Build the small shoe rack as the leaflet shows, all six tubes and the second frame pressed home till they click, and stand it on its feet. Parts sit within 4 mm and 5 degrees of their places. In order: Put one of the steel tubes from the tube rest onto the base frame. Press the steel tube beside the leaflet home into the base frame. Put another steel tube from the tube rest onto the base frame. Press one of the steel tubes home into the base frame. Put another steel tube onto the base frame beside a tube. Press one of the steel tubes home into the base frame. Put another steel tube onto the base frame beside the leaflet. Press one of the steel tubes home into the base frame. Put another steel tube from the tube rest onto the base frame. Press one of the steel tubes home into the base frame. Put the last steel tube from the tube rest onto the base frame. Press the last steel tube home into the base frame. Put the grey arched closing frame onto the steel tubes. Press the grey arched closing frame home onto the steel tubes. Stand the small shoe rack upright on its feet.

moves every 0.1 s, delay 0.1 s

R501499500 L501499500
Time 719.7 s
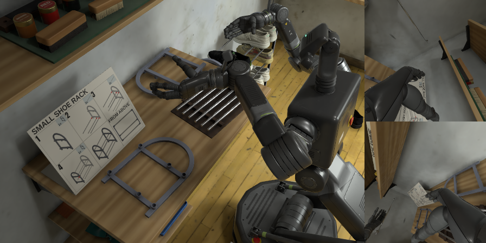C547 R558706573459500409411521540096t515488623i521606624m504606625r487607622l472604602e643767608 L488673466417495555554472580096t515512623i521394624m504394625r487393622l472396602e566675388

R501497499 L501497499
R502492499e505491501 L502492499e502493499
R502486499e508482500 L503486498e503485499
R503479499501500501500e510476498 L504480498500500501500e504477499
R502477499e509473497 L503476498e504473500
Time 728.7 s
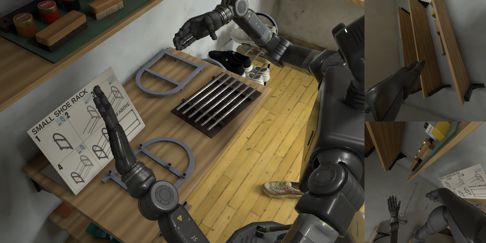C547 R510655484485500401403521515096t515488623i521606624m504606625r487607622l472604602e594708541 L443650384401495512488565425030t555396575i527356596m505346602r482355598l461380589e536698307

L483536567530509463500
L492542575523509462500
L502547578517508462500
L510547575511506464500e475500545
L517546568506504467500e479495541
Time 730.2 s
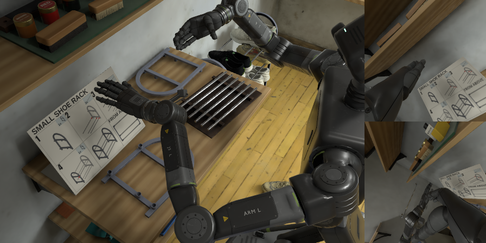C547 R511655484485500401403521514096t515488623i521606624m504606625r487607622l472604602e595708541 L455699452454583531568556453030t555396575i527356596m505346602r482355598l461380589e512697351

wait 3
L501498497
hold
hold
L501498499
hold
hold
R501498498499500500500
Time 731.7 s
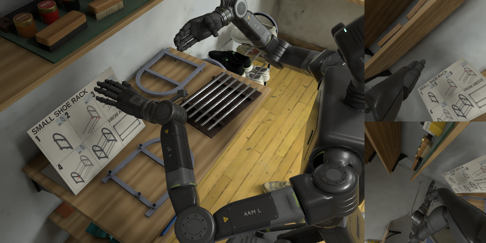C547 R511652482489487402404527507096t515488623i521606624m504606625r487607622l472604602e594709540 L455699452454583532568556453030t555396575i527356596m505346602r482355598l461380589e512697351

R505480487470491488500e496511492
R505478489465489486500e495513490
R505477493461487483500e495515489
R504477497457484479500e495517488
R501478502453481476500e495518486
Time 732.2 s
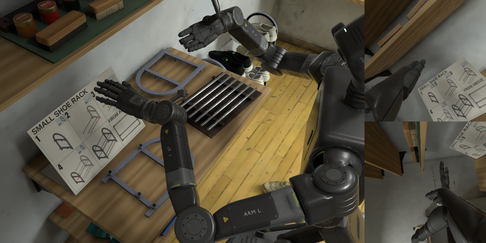C547 R514639478495435424416544468096t515488623i521606624m504606625r487607622l472604602e592715536 L455699452454583532568556453030t555396575i527356596m505346602r482355598l461380589e512697351

R497482508450478473500e495519484
R493488513448475471500e496520483
R489496516446471469500e497521481
R484504518444468467500e497522479
R480514517443466466500e498522478
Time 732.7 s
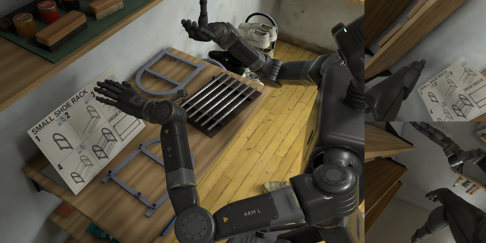C547 R509632487467406496464516408096t515488623i521606624m504606625r487607622l472604602e590724528 L455699451454583532568556453030t555396575i527356596m505346602r482355598l461380589e512697351

R477524513442464465500e499522478
R474535508440462465500
R472545502439463465500
R470557495439465463500
R469570489439469461500e506519477
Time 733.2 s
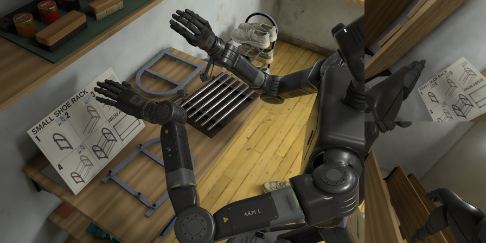C547 R491656493406477525503420440096t515488623i521606624m504606625r487607622l472604602e590737514 L455699451454583532568556453030t555396575i527356596m505346602r482355598l461380589e512697351

R471583484442476459500e507517478
R475591481449483458500e508515480
R482595481456490458500e508513483
R489596482462496459500e507511485
R497592484468502461500e506509488
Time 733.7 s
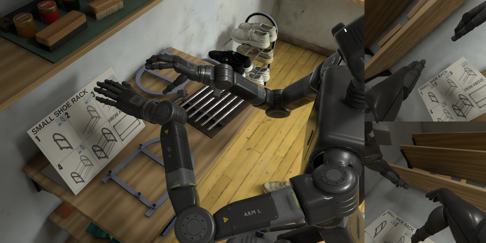C547 R480700483414549487450414510096t515488623i521606624m504606625r487607622l472604602e594744506 L455699451453583532568556453030t555396575i527356596m505346602r482355598l461380589e512697351

R503586486473506464500e505507490
R509579489477509467500e504505491
R513571491481510470500e504505492
R516561494485511474500e503504493
R516551495488511478500e502503494
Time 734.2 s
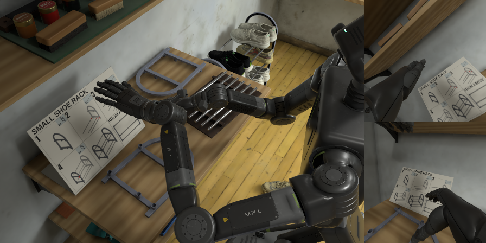C547 R484744476450580466417468547096t515488623i521606624m504606625r487607622l472604602e597748500 L455699451454583532568556453030t555396575i527356596m505346602r482355598l461380589e512697351

R516542496491510481500e501502495
R514531496493508485500e500502496
R511521498495506489500e500501497
R507512499497504494500e500500498
R504505499
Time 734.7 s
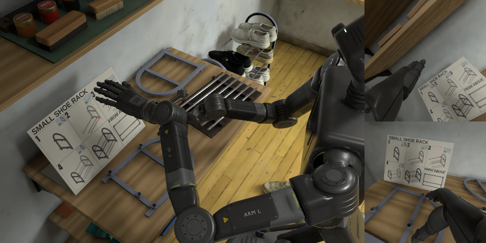C547 R492762474468586461421499562096t515488623i521606624m504606625r487607622l472604602e598749498 L455699451454583532568556453030t555396575i527356596m505346602r482355598l461380589e512697351

R502501499500500499500
R501499500
hold
hold
hold
R501498500
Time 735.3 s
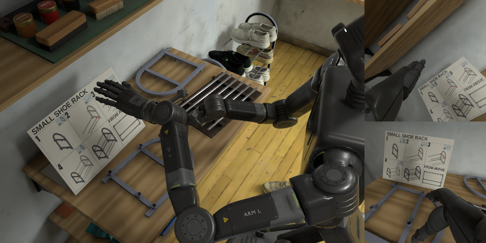C547 R492763474469587460422500562096t515488623i521606624m504606625r487607622l472604602e599749498 L455699451454583532568556453030t555396575i527356596m505346602r482355598l461380589e512697351

R501497500
hold
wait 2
Rt500504501i500497501m500496500r500496500l500497502 L499498502
Rt500509501i500491501m500490500r500491500l500493504 L496498504
Rt500510501i500489501m500488500r500488500l500491504 L492497508
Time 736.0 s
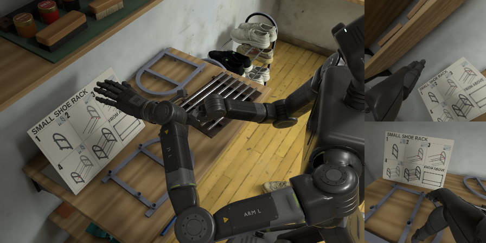C547 R492762474469587461422500562096t515489623i521605624m504605625r487606622l472604603e598749498 L455699451454583532568556453030t555396575i527356596m505346602r482355598l461380589e512697351

Rt500513500i500488500m500488500r500488500l501491504 L488496511
Rt500512500i500489500m500488500r500488500l501492503 L483494515500500500500
Rt500512500i500489500m500488500r500488500l500491502 L480494518
Rt500513500i500489500m500488500r500488500l500487501 L479494520
Rt500512500i500489500m500488500r500488500l500487500 L478494520
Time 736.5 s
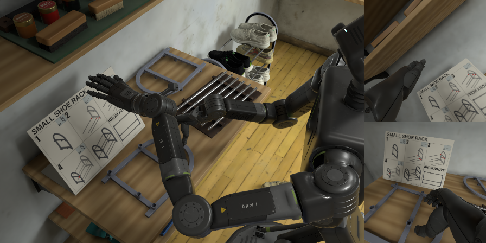C547 R492763474469587461422500562063t515508624i521586626m504586625r488586622l473589609e598749498 L447697458454583532568556453030t555396575i527356596m505346602r482355598l461380589e510694359

Rt500510500i500488500m500488500r500488500l500488500 L478493519
Rt500509500i500488500m500488500r500488500l500488500 L479493518
Rt500509500i500494500m500495500r500495500l500494500 L482495516
Rt500508500i500494500m500495500r500495500l500495500 L485495512
R501501499t500504500m500497500r500497500 L490496509
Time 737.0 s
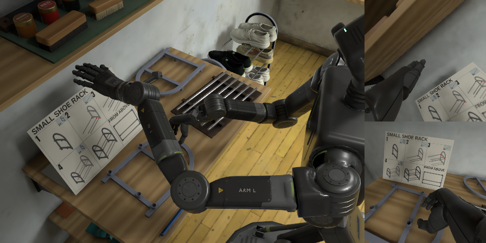C547 R492763474469587461422500562028t515525625i521569626m504568625r488569622l472570609e598749498 L435695468454583531569556453030t555396575i527356596m505346602r482355598l461380589e509689374

R501503499t500503499i500496499m500498499 L494496505
R500509497t501513496i500491497m500495498 L497498502
R499514496t500501500i500499500m500499500
R499518495i500502501
R498518496
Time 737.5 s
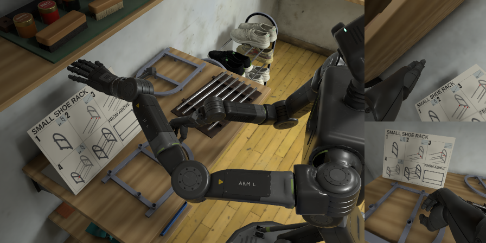C547 R492766473469587460421500562012t516535622i521561624m504563624r488566622l472568609e599750497 L432694470454583532568556453030t555396575i527356596m505346602r482355598l461380589e509687377

R499515497
R499510498
Rt500499500
hold
R501499500
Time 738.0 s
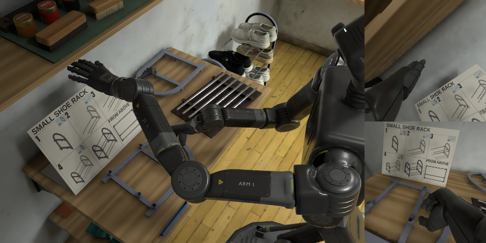C547 R491773472469587460421500562021t515529624i521564625m504565625r488566622l472568609e600751495 L432694470454583532568556453030t555396575i527356596m505346602r482355598l461380589e509688377

hold
hold
hold
L502499500
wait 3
R501504499
R500510500
R501517501501500500500
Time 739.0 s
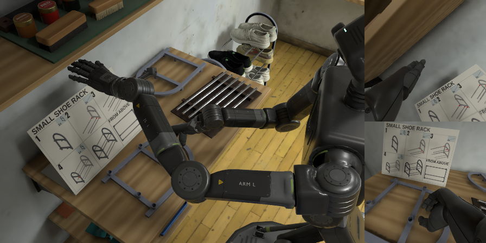C547 R491775472469587460422500562021t515529624i521564625m504565625r488566622l472568609e601751494 L432694470454583532568556453030t555396575i527356596m505346602r482355598l461380589e509688377

R502520503
R505519505
R508514508
R510508511
R511503513e511499512
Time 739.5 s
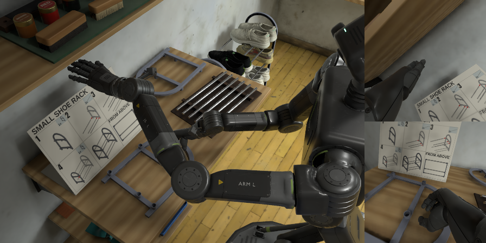C547 R492783474469587461421500562021t515529624i521564625m504565625r488566622l472568609e604752495 L432694470454583532568556453030t555396575i527356596m505346602r482355598l461380589e509688377

R512499518e512497517
R513499521500499500500
R515500527500497500500
R515499530500496500500
R515499532500496500500
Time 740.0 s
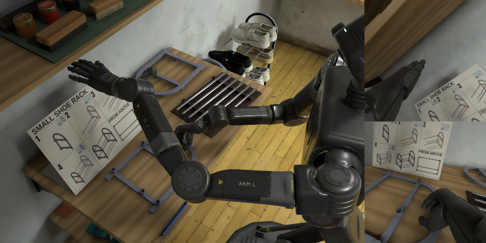C547 R499784486470587461420500560021t515529624i521564625m504565625r488566622l473567609e612749506 L432694470454583532568556453030t555396575i527356596m505346602r482355598l461380589e509688377

R514499529500497500500
R514499523l499500500
R512499517500499500500
R509499511
R506499506
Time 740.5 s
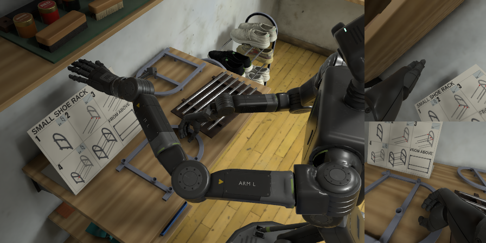C547 R505784498472587460418500557021t515529624i521564625m504565625r488566622l473567609e618745514 L432694471454583532568556453030t555396575i527356596m505346602r482355598l461380589e509688377

R503499502l498500500
hold
hold
hold
Rl499501501
R501500498
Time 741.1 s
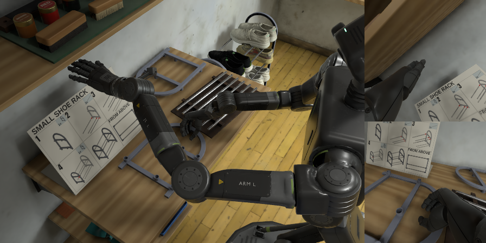C547 R506784500472587460418500557021t515529624i521564625m504565625r488566622l472567609e619745515 L432694471454583532568556453030t555396575i527356596m505346602r482355598l461380589e509688377

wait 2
Rl500499500
Rl500499499
Rl501500499
R500495499
R500491498
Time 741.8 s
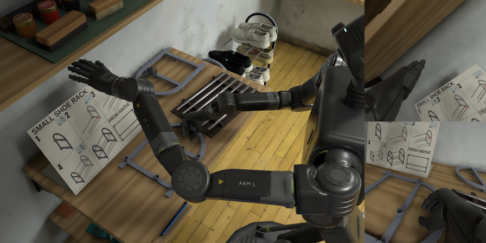C547 R506784500472587459418500557021t515529624i521564625m504565625r488566622l472567609e619745515 L432694471454583532568556453030t555396575i527356596m505346602r482355598l461380589e509688377

R500484498
R502480498501500500500
R507477502503500501500
R515477507506501501500
R525481514509501500500e521490515
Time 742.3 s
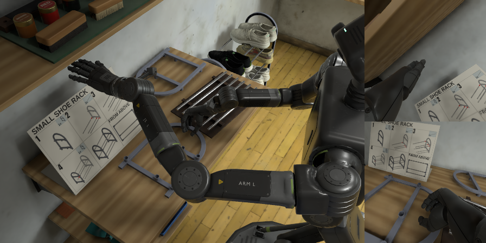C547 R508776500471588462418498557021t515529624i521564625m504565625r488566622l473568609e620744517 L432694471454583532568556453030t555396575i527356596m505346602r482355598l461380589e509688377

R533485520511501500500
R540489525513502500500
R544491527514502500500
R545492528515502500500
R544492528515501501500
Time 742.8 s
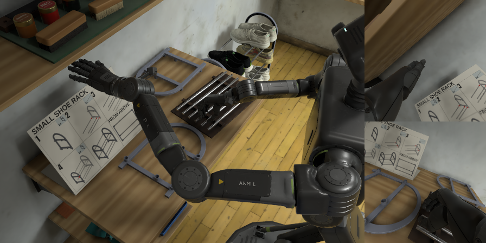C547 R526770513470594482420485558021t515529624i521564625m504565625r488566622l473568609e636737524 L432694471454583532568556453030t555396575i527356596m505346602r482355598l461380589e509688377

R544492528515501501500
R544493528515502500500
R544493528515502500500e543471502
R544493527515502500500e543471497
R542495526515502500500e541476490
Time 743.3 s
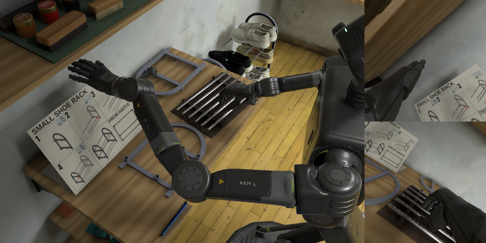C547 R549766529468594508422469554021t515529624i521564625m504565625r488566622l473568609e659724528 L432694471454583532568556453030t555396575i527356596m505346602r482355598l461380589e509688377

R538498525513502500500
R530505521510502500500
R522512517508501500500
R511517510505501500500 L500499499
R504518506503501500500
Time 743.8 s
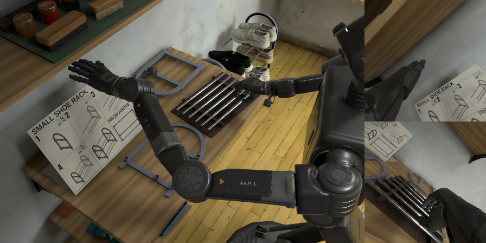C547 R564769542468591527423459548021t515529624i521564625m504565625r488566622l473568609e675717520 L432694470454583532568556453030t555396575i527356596m505346602r482355598l461380589e509688377

R499514502
R498510501
R499505499
hold
hold
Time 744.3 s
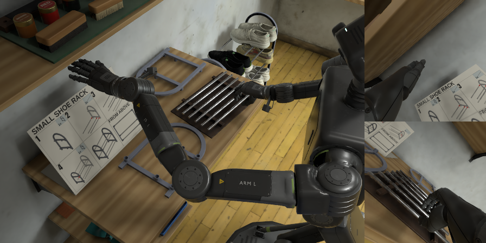C547 R564775543468590528423458548021t515529624i521564625m504565625r488566622l473568609e675722516 L432694471454583532568556453030t555396575i527356596m505346602r482355598l461380589e509688377

hold
hold
hold
R499498500
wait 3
R499503500
R497507501
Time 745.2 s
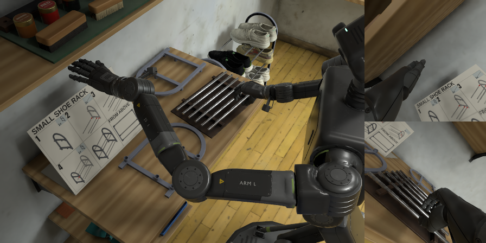C547 R564775543468590528423458548021t515529624i521564625m504565625r488566622l473568609e675722516 L432694471454583532568556453030t555396575i527356596m505346602r482355598l461380589e509688377

R495512502e493507501
R494515504t500502500i500497500m500498500r500497500l500498500e492509500
R494515504t500505500i500495500m500495500r500495500l500496500
R496512503i500495500r500495500l500496500
R498507501t500504500i500495500m500495500r500495500l500496500
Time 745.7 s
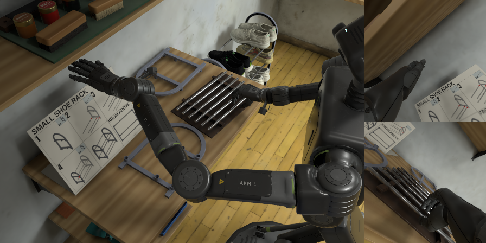C547 R561781545468590528423458549017t515531624i521562626m504563625r488563622l473566609e672726515 L432694471454583532568556453030t555396575i527356596m505346602r482355598l461380589e509688377

R499502500t500504500i500495500m500495500r500495500l500496500
Rt500499500i500499500m500495500r500495500l500496500
Rm500495500r500494500l500496500
Rt500504499i500496499m500500499r500494500l500494500
Rt501511497i500493498m500499499l500493500
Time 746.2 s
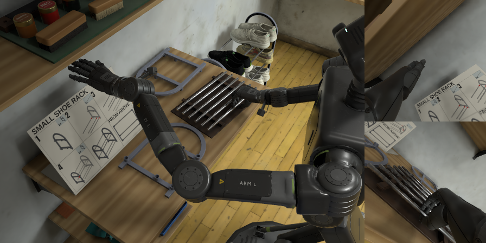C547 R561783545468590528423458548010t515532625i521559626m504556626r488555622l473560609e671727515 L432694471454583532568556453030t555396575i527356596m505346602r482355598l461380589e509688377

Rt501516495i499491497m500498498
Rt501517494i499490496m500496498r500496498
Rt501516495
Rr501496498
hold
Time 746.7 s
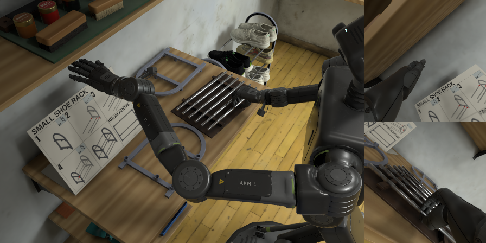C547 R561783545468590528423458548007t515534624i521557625m504556625r487552622l473553609e671727515 L432694471454583532568556453030t555396575i527356596m505346602r482355598l461380589e509688377

Ri500491497
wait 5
Rt501513496i499492497m500498499r500497499
Rt500505499i500497499m500499500r500499500
Rt500499500i500501500m500501500r500501500
Rt500499500i500501500m500501500l500502500
Rt500498500i500502500m500502500r500502500l500503500
Rt500498500i500502500m500503500r500503500l500503500
Rt500497500i500504500m500504500r500504500l500504500
Rt500498500m500504500r500505500l500505500
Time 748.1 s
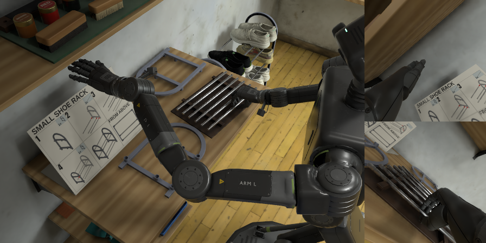C547 R561783545468590528423458549013t515531625i521560626m504559625r487555622l473556609e671727515 L432694471454583532568556453030t555396575i527356596m505346602r482355598l461380589e509688377

Rt500499500r500508500l500508500
Rt500501500l499507500
Rm500501500
hold
R500500499t500503500i500496500m500498501r500496499l500498500
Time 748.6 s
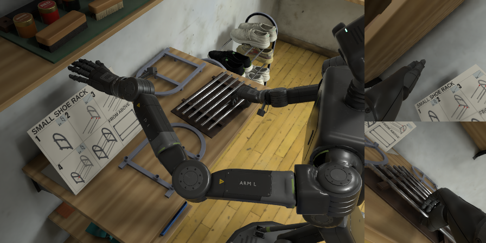C547 R561783545468590528423458548017t515531625i521563626m504562625r487564622l472565609e671727515 L432694471454583532568556453030t555396575i527356596m505346602r482355598l461380589e509688377

Rt500506500i500493500m500495501r500493499l500495500
Rm500495500
R500499500t500506499i500495499m500493499r500495500l500495500
Rt500500499i500498499m500494499r500495500l500495500
Rt500503499i500496499m500499500r500495500l500495500
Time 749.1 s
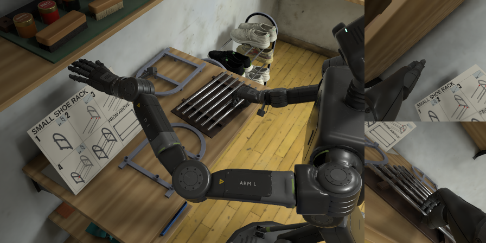C547 R561783546468590528423458549008t515534625i521559626m503556626r487556621l472559609e670728515 L432694471454583532568556453030t555396575i527356596m505346602r482355598l461380589e509688377

Rt501509497i499494498m501500499r500495500l500495500
Rt501516495i499492497m501499498
Rt502519494i499490497m501497498
Rr501496498
hold
Rt501517494
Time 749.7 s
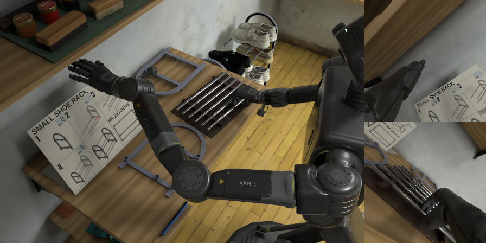C547 R561784546468590528423458548007t515535624i521558626m504556625r487553622l472553609e670728515 L432694471454583532568556453030t555396575i527356596m505346602r482355598l461380589e509688377

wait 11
Rt500510497i500494498m500498500r501497499
Rt500502500i500499500m500499500r500499500
Rt500499500i500501500m500501500r500501500l500501500
Rt500499500i500502500m500502500r500502500l500502500
Rt500499500i500502500m500503500r500503500l500503500
Rt500498500i500503500m500503500r500503500l500503500
Rt500496500i500505500m500504500r500507500l500507500
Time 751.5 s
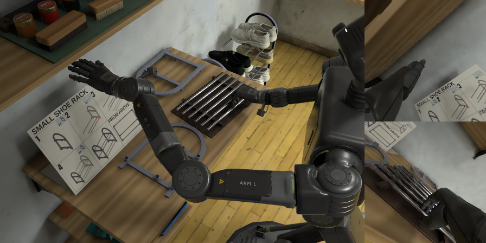C547 R561784546468590528423458548012t515533625i521560627m505559625r487555622l472555609e670727515 L432694471454583532568556453030t555396575i527356596m505346602r482355598l461380589e509688377

Rt500498499i500503499r500508499l500508500
Rl500508500
Rt500501500m500501500
hold
Ri500499500
R500500499t500505500i500495500m500495500r500496500l500496500
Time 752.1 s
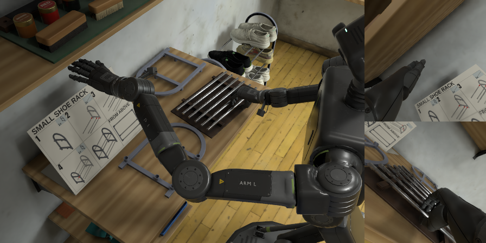C547 R561784546468590528423458548017t515531625i521563626m504562625r487564621l473565609e670728515 L432694471454583532568556453030t555396575i527356596m505346602r482355598l461380589e509688377

Rt500506500i500494500
R500500499t500506500i500494500m500495500r500496500l500495500
Rt500501500i500498500m500495500r500495500l500495500
Rm500495499l500495500
Rt500507498i499495498m500499499r500493500l500493500
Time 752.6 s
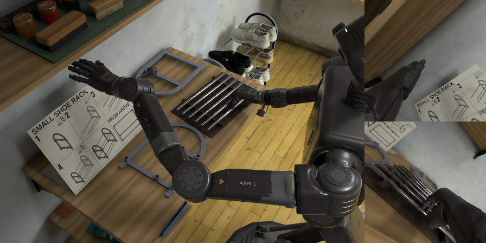C547 R561784546468590528423458548008t515534625i521559626m504556626r487558621l472559609e670728514 L432694471454583532568556453030t555396575i527356596m505346602r482355598l461380589e509688377

Rt501514496i499493498m500500499l500495500
Rt501519494i499491497m500498499
Ri500491497m500496498r501497499
Ri500490497
Rr501496498
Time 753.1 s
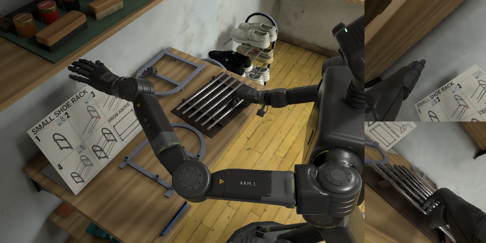C547 R561784546468590528423458548005t515537625i521558626m504556625r487554622l473553609e670728514 L432694471454583532568556453030t555396575i527356596m505346602r482355598l461380589e509688377

hold
hold
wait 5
R500495499
R500490499
R500483499
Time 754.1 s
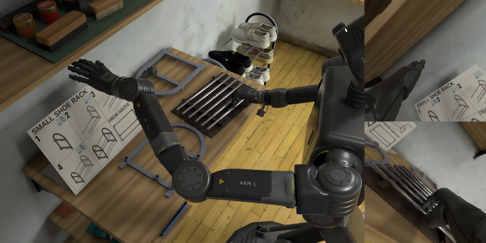C547 R561784546468590528423458548005t516536625i522557626m504556625r487553622l473553609e670728515 L432694471454583532568556453030t555396575i527356596m505346602r482355598l461380589e509688377

R499478498
R493474495498500501500
R485473492496499502500e492489519
R475474488495499503500e483495520 Le499496499
R466476484493499504500e476503517
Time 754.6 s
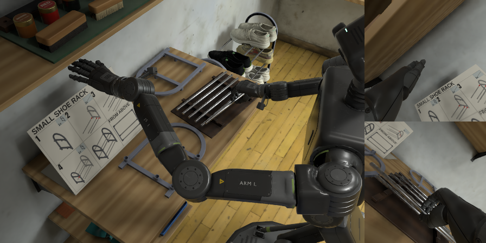C547 R558773544467591526424458549005t516536625i522557626m504556625r487553621l473553609e670723521 L432694471454583532568556453030t555396575i527356596m505346602r482355598l461380589e509688377

R460479480491500506500e469512512
R455481478490500506500
R454482477489499506500
R454482478489499507500
R455483478490499507500
